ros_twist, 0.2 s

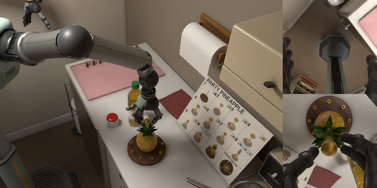R 152 -705 217, 1 0 -100, 0 100 0, 37, tips 0 -29 145, 23 27 147, 0 26 146, -23 101 131. L 570 124 309, 0 0 -100, 0 -100 0, 126, tips 0 76 145, 23 -74 147, 0 -74 147, -23 -74 147. Base. Camera -616 -944 1113, 69 24 -68, 33 -94 0

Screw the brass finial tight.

right_twist: {linear: {x: -0.005, y: 0.010, z: 0.000}, angular: {x: -0.03, y: 0.00, z: 2.02}}
right_gripper: {position: 0.037}
right_thumb: {thumb_x: 0.000, thumb_y: 0.000, thumb_z: 0.000}
right_index: {index_x: 0.000, index_y: 0.000, index_z: 0.000}
right_middle: {middle_x: 0.000, middle_y: 0.000, middle_z: 0.000}
right_ring: {ring_x: 0.000, ring_y: 0.000, ring_z: 0.000}
left_twist: {linear: {x: 0.000, y: 0.000, z: 0.000}, angular: {x: 0.00, y: 0.00, z: 0.00}}
left_gripper: {position: 0.126}
left_thumb: {thumb_x: 0.000, thumb_y: 0.000, thumb_z: 0.000}
left_index: {index_x: 0.000, index_y: 0.000, index_z: 0.000}
left_middle: {middle_x: 0.000, middle_y: 0.000, middle_z: 0.000}
left_ring: {ring_x: 0.000, ring_y: 0.000, ring_z: 0.000}
cmd_vel: {linear: {x: 0.000, y: 0.000}, angular: {z: 0.00}}
